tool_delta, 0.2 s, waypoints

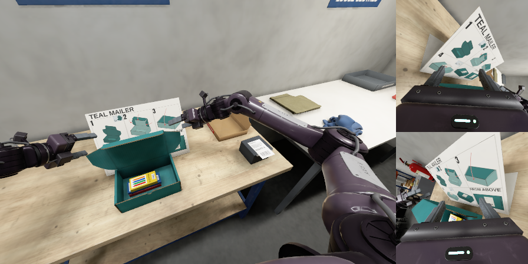R -86 405 510, -84 51 19, 52 63 58, 82. L -418 409 390, 31 53 79, 60 -75 28, 82. Base. Head -21 41. Camera 632, 0 66 75, 100 0 0

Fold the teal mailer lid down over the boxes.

R502501503495506517500 L499493502505505482500 B500500500 E503504
